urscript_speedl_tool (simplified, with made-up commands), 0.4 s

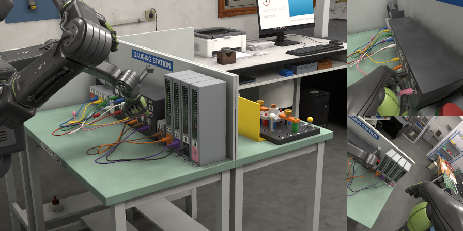R -236 269 1431, 0 100 0, 85 0 53, 96, tips 15 -12 123, 21 106 124, 4 106 125, -13 107 122, -28 104 102. L -115 614 1855, 49 85 16, 52 -15 -84, 1, tips 15 -36 105, 18 -58 107, 6 -45 63, -10 -41 57, -22 -41 51. Base. Camera 710, -1 31 95, 100 3 0

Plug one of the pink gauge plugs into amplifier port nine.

right: speedl(in_tool([-0.002, 0.002, 0.001, 0.00, 0.00, 0.00]), a=5)
right: rq_move(0)
right: set_thumb([0.000, 0.000, 0.000])
right: set_index([0.000, 0.000, 0.000])
right: set_middle([0.000, 0.000, 0.000])
right: set_ring([0.000, 0.000, 0.000])
right: set_little([0.000, 0.000, 0.000])
left: speedl(in_tool([0.010, -0.004, 0.002, 0.39, 0.00, 0.23]), a=5)
left: rq_move(255)
left: set_thumb([0.000, 0.000, 0.000])
left: set_index([0.000, 0.000, 0.000])
left: set_middle([0.000, 0.000, 0.000])
left: set_ring([-0.001, -0.003, -0.002])
left: set_little([0.000, 0.000, 0.000])
set_base([0.000, 0.000, -0.002])
